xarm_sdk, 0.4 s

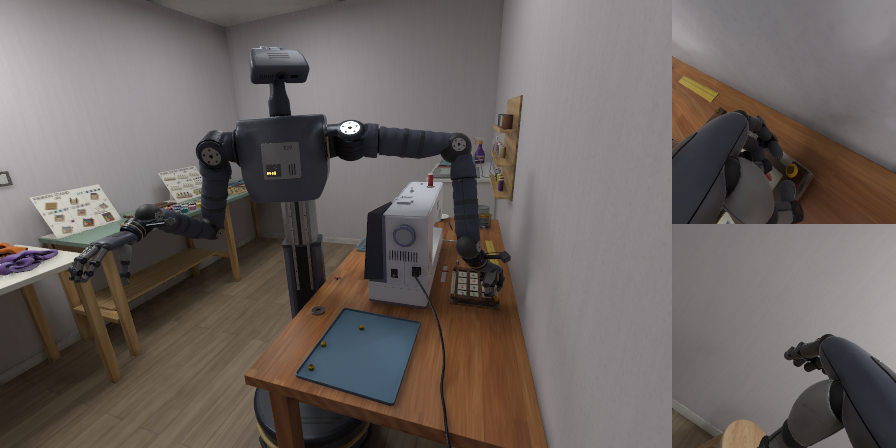R 449 -410 304, 52 -11 -85, 83 -17 53, 96, tips 15 -12 123, 21 106 124, 4 106 125, -13 107 122, -28 104 102. L 178 679 55, 12 11 -99, 66 -75 0, 15, tips 17 -26 106, 17 -69 107, 6 -44 74, -10 -41 63, -22 -40 58. Base. Camera 1161 228 644, -95 -6 -30, -4 100 -7
right.set_servo_cartesian([449.2, -409.7, 303.6, 148.1, 0.3, 78.1])
right.set_gripper_position(850)
right.move_thumb(15.0, -12.1, 123.0)
right.move_index(21.1, 105.7, 124.2)
right.move_middle(4.0, 106.4, 125.3)
right.move_ring(-12.5, 106.8, 121.6)
right.move_little(-28.2, 104.4, 102.2)
left.set_servo_cartesian([177.6, 679.4, 55.2, 180.0, -9.4, 41.4])
left.set_gripper_position(136)
left.move_thumb(16.8, -25.8, 106.3)
left.move_index(17.3, -68.6, 107.4)
left.move_middle(6.3, -43.7, 73.8)
left.move_ring(-10.1, -40.9, 63.3)
left.move_little(-22.0, -39.9, 58.1)
base.move(0.0, 0.0, 0.0)

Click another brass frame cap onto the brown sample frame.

right.set_servo_cartesian([448.9, -410.0, 303.3, 148.1, 0.2, 78.1])
right.move_thumb(14.9, -12.0, 123.1)
right.move_index(21.1, 105.6, 124.3)
right.move_middle(3.9, 106.3, 125.3)
right.move_ring(-12.6, 106.7, 121.6)
right.move_little(-28.2, 104.3, 102.2)
left.set_servo_cartesian([225.0, 611.4, 117.1, 179.9, -9.2, 41.6])
left.set_gripper_position(139)
left.move_thumb(16.6, -25.5, 106.4)
left.move_index(17.3, -68.5, 107.4)
left.move_middle(6.3, -43.8, 74.0)
left.move_ring(-10.1, -40.9, 65.6)
left.move_little(-20.8, -38.9, 59.4)
base.move(-0.1, 0.0, 0.0)
